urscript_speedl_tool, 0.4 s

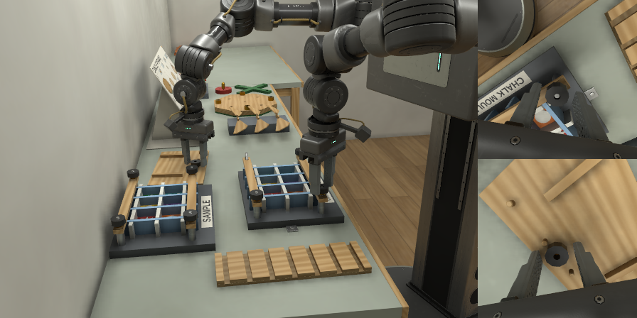R -145 517 1224, 0 100 0, -91 0 41, 43. L 166 456 920, 0 100 0, -67 0 -74, 43. Base. Camera 1304, -1 39 92, 100 4 0

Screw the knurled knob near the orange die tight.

speedl(in_tool([0.000, -0.001, 0.002, 0.00, -0.01, 0.00]), a=5) # right
rq_move(216) # right
speedl(in_tool([0.000, 0.000, 0.000, 0.00, 0.00, 0.00]), a=5) # left
rq_move(156) # left
set_base([0.000, 0.000, 0.000])
